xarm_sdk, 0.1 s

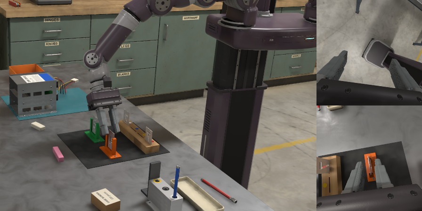R 201 -692 926, 56 7 -82, 11 -99 0, 27. L 421 24 1141, -5 -31 -95, -92 -35 16, 94. Camera 1554 -1210 1592, -83 41 -37, 42 91 8
right.set_servo_cartesian([200.7, -692.0, 926.5, -179.7, -34.5, 6.1])
right.set_gripper_position(242)
left.set_servo_cartesian([420.9, 24.0, 1140.8, 170.3, -15.3, -66.9])
left.set_gripper_position(850)

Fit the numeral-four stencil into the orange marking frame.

right.set_servo_cartesian([201.3, -693.2, 926.4, -180.2, -34.7, 6.1])
right.set_gripper_position(475)
left.set_servo_cartesian([421.0, 23.8, 1141.0, 170.3, -15.4, -66.9])
